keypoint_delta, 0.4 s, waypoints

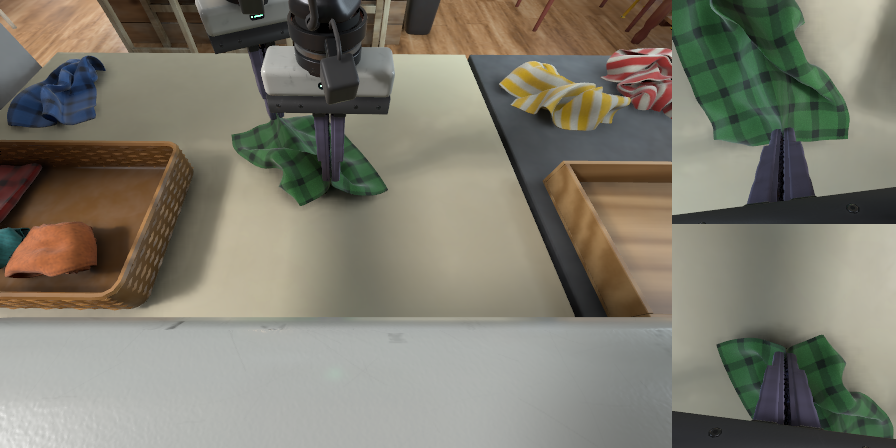R -7 311 274, 0 100 0, -100 0 3, 2. L -109 311 417, 0 100 0, -91 0 -41, 2. Base. Head 0 60. Camera 1144, 0 87 50, 100 0 0

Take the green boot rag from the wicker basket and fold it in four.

R512447499495500512505500503 L492448503505500507494500509 B500500500
